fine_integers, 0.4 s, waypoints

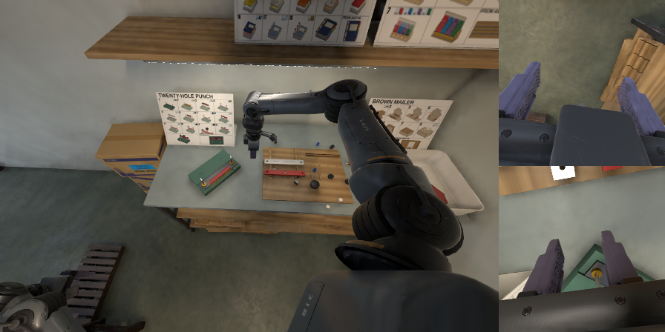R 477 -488 132, 0 -1 -100, -55 83 -1, 46. L 603 303 151, 0 0 -100, 58 -82 0, 94. Base. Camera 199 -57 813, 30 -44 -85, -82 -57 0
47653,-48810,13235,-9089,30055,-134,4587,60341,30292,15091,-29940,-9481,-9,9400,0,0,0

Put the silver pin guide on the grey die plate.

35524,-58080,10177,-8879,30126,-48,4587,60349,30290,15096,-29930,-9479,-17,9400,8,-3,0
